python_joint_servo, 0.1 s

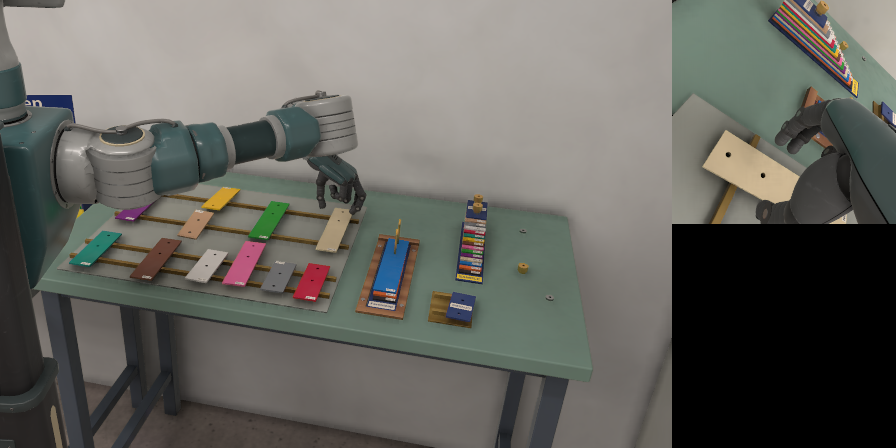R joints 95 59 -114 79 -115 91 -56, 543 -479 52, 0 0 -100, -19 -98 0, 55, tips 15 12 125, 24 82 126, 7 82 126, -10 41 66, -22 39 59. Torso joints 685. Base. Camera -862 -474 768, 88 0 -48, 2 -100 4
arm.servo_j([1.661, 1.031, -1.989, 1.383, -2.012, 1.594, -0.971])
arm.gripper.move(0.055)
arm.move_thumb(0.015, 0.012, 0.125)
arm.move_index(0.024, 0.082, 0.126)
arm.move_middle(0.007, 0.082, 0.126)
arm.move_ring(-0.010, 0.041, 0.066)
arm.move_little(-0.022, 0.039, 0.059)
torso.move(0.685)
base.move(0.000, 0.000, 0.000)

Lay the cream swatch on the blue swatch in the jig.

arm.servo_j([1.658, 1.029, -1.989, 1.379, -2.013, 1.591, -0.973])
arm.move_little(-0.022, 0.039, 0.060)
